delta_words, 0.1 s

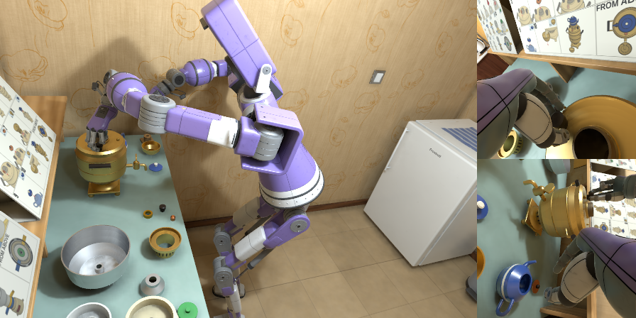R -320 708 1293, -64 76 13, -20 1 -98, 14, tips 15 26 124, 15 67 125, 6 44 75, -10 41 66. L -379 665 960, 0 100 0, 24 0 97, 30, tips 16 -24 125, 24 -69 125, 6 -70 126, -10 -40 66. Base. Camera 909, 9 56 83, 99 -16 0

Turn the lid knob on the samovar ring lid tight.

R near 1t501500500i501500500m499500500r500500500 L near 1 tipaway 0 open 1t500500500i500501500m500500500r500500499 B500500500
